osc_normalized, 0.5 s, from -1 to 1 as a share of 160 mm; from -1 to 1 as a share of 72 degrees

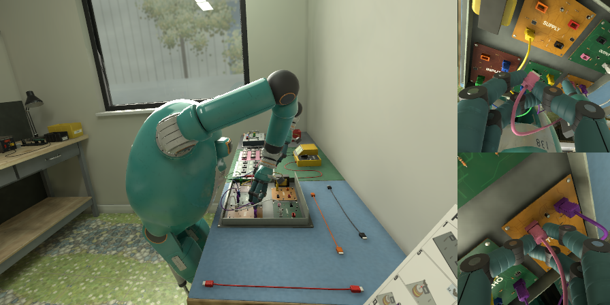R 274 -80 36, -33 -29 -90, -43 -80 41, 0, tips 0 -6 141, 12 18 148, -12 0 142. L 363 81 144, -35 -22 -91, 38 -92 8, 0, tips 0 6 143, 12 -16 148, -12 3 142. Base. Camera 305 -937 501, -13 95 -28, 99 11 -8

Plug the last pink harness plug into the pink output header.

[0.152, -0.031, 0.214, 0.001, -0.001, -0.007, 0.67, 0.000, -0.013, -0.001, 0.000, 0.012, -0.002, 0.000, 0.008, 0.003, -0.001, -0.015, 0.001, 0.000, 0.000, 0.000, 1.00, 0.000, 0.000, 0.000, 0.000, 0.000, 0.000, 0.000, 0.000, 0.000, 0.000, 0.000, 0.000]
